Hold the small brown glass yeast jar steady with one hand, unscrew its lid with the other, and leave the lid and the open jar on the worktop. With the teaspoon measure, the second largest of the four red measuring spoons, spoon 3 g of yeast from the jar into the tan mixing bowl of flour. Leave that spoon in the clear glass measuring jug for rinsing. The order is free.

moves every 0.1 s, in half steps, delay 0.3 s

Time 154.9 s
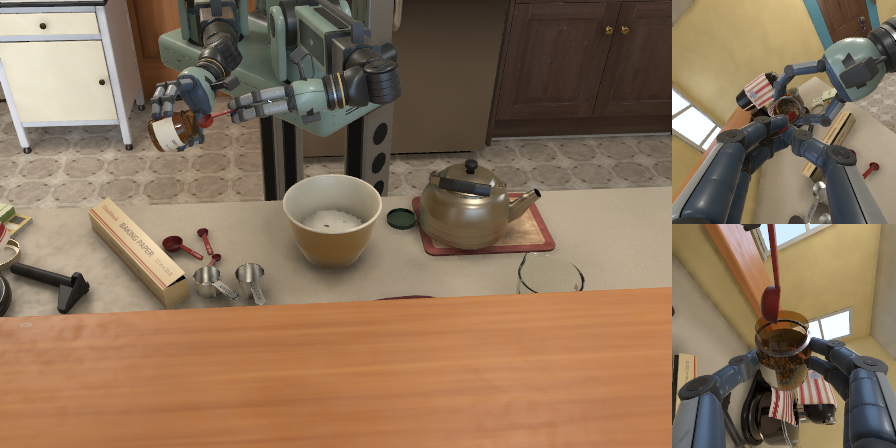C537 R432646505478511403470405495050t500466645i512533646m488533646e440640588 L459639506402516486498561580000t500505644i512496646m488500645e512632539

R496488501494500534500 L460536494494498534500
R496486501494500538500 L463534495494498538500
R498486499495500537500 L465526496495498537500
R497486501494500534500 L469516497495500532500
R497486501495500532500 L469510497495500532500
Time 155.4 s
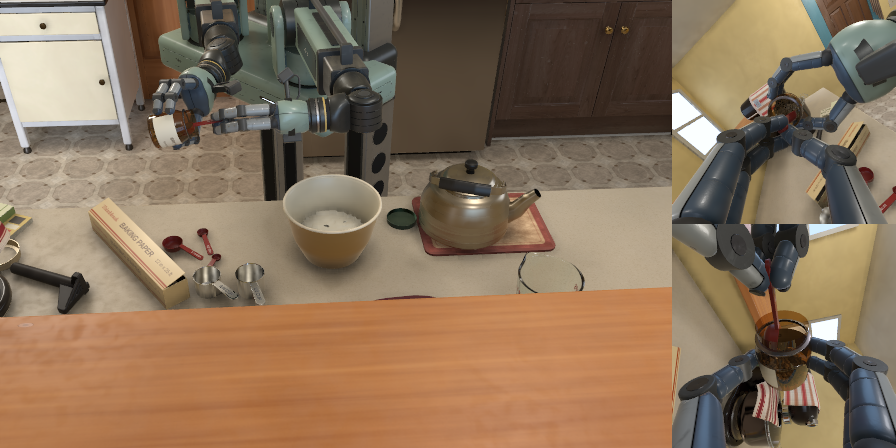C537 R432644505477506403485401498050t500466645i512533646m488533646e440642589 L452644505401500485488562578000t500505644i512496646m488500645e506643538

R497486501493500536500 L475508497493500536500
R500486500494500540500 L481506499494500538500
R500490500495500532500 L489504502495500530500i500518490
L496502505498500518500
R499494502 L504500501
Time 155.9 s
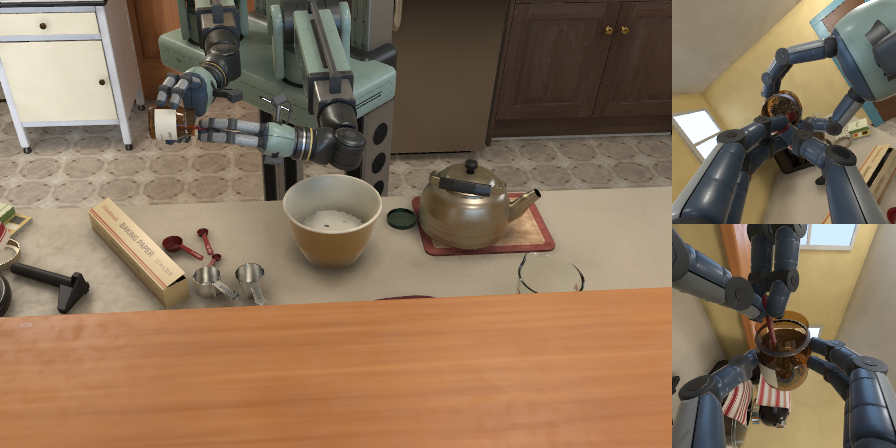C537 R431641505477495403513401502050t500466645i512533646m488533646e440645589 L446647504405473486472559575000t500505644i512496646m488500645e499660538

R499496502 L510500495
L503500497
L492498504
L489496502
R497498501501500498500 L492492497
